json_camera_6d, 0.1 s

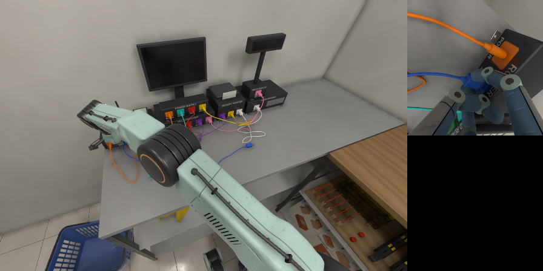R -378 28 741, -12 38 92, -34 -89 32, 24, tips 0 28 102, 14 -6 142, -13 -9 141. Base. Head -21 47. Camera 603, 0 -68 -73
{"arm": {"position": [-0.378, 0.028, 0.741], "rotation": [-0.932, 0.275, -0.236, -0.341, -0.885, 0.316], "gripper": 0.024, "thumb": [0.000, 0.028, 0.102], "index": [0.014, -0.006, 0.142], "middle": [-0.013, -0.009, 0.141]}, "base": [0.000, 0.000, 0.000], "head": [-0.360, 0.820]}

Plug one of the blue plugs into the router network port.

{"arm": {"position": [-0.378, 0.025, 0.746], "rotation": [-0.932, 0.274, -0.236, -0.339, -0.888, 0.311], "gripper": 0.009, "thumb": [0.000, 0.028, 0.102], "index": [-0.011, -0.003, 0.131], "middle": [0.010, -0.003, 0.132]}, "base": [0.000, 0.000, 0.000], "head": [-0.360, 0.820]}
